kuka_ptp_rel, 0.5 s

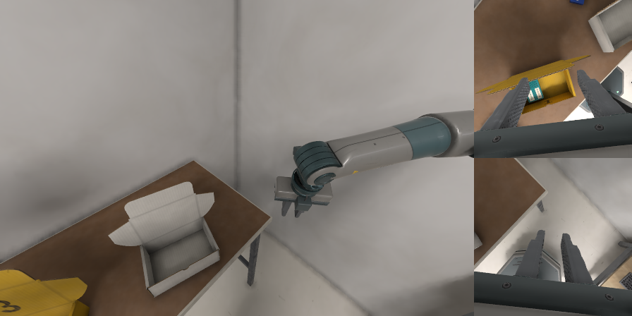R joints 102 44 -106 139 -105 83 -72, 475 -199 227, 25 -6 -97, -21 -98 0, 28. L joints 88 105 -66 132 -73 95 -148, 325 504 348, 15 -11 -98, 4 -99 12, 81. Torso joints 819. Base. Camera 140 -5 708, 79 -6 -61, -8 -100 0

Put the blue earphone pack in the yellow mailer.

R: PTP_REL {A1 0.42, A2 0.07, A3 0.25, A4 0.14, A5 0.56, A6 0.15, A7 -0.04}
L: PTP_REL {A1 -6.92, A2 -9.84, A3 -7.73, A4 -5.97, A5 -8.99, A6 -15.77, A7 -6.59}
SET_torso({t1 -3.4})
